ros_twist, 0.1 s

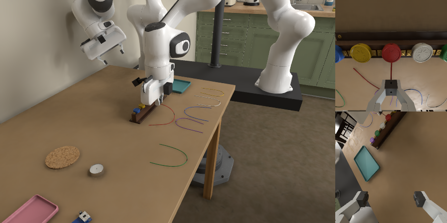R 422 -367 953, 13 62 -77, 62 -66 -42, 80. L 581 -74 855, 0 0 -100, -100 7 0, 0. Camera 1285 251 1292, -78 -32 -53, -37 93 -2

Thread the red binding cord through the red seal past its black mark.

right_twist: {linear: {x: 0.000, y: 0.000, z: 0.000}, angular: {x: 0.00, y: 0.00, z: 0.00}}
right_gripper: {position: 0.080}
left_twist: {linear: {x: -0.004, y: -0.050, z: 0.000}, angular: {x: 0.00, y: 0.00, z: 0.00}}
left_gripper: {position: 0.002}
